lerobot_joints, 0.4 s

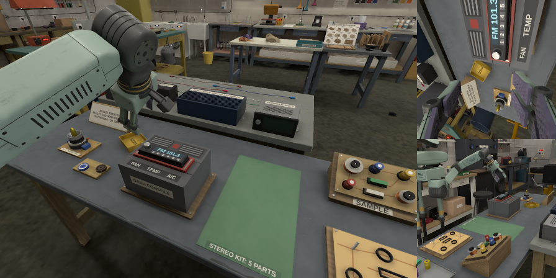R joints -103 111 59 110 88 89 81, 616 342 299, 44 38 -81, -90 18 -40, 69. Torso joints 602. Base. Camera 239 28 545, 78 26 -58, 32 -95 0
{"j1.pos": -102.9, "j2.pos": 111.1, "j3.pos": 59.1, "j4.pos": 110.3, "j5.pos": 88.2, "j6.pos": 89.3, "j7.pos": 81.3, "grip.pos": 58, "t1.pos": 601.7, "forward.pos": 0.0, "left.pos": 0.0, "turn_left.pos": 0.0}

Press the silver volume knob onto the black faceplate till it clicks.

{"done": true}
